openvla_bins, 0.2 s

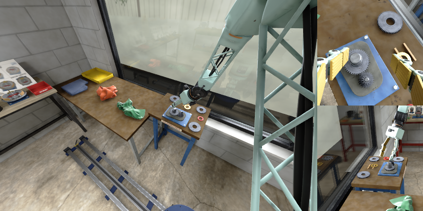R 183 -10 919, -19 27 94, 93 -25 26, 106. Camera 1595, 0 -72 -69

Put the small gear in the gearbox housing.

162 118 127 128 136 136 157
